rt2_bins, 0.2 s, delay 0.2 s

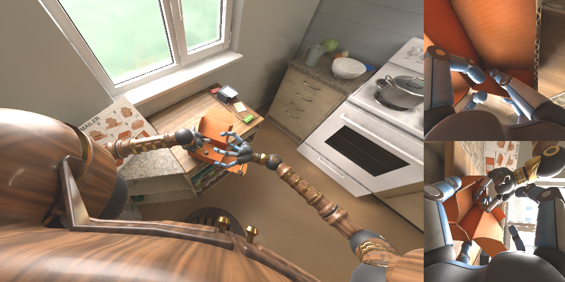R 500 93 131, 9 99 -10, 71 1 71, 150, tips 0 -100 178, 72 0 179, 0 69 179, -107 6 177. L 539 263 33, 45 5 -89, -82 -36 -44, 14, tips 0 -1 179, 34 0 132, 1 -35 130, -36 -2 131. Base. Camera 100 21 816, 52 16 -84, 30 -96 0

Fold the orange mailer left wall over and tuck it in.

0 128 128 128 128 128 128 64 128 128 128 128 128 128 128 128 128 128 128 128 128 128 132 123 128 125 236 128 128 128 128 128 128 127 129 129 128 128 128 128 128 128
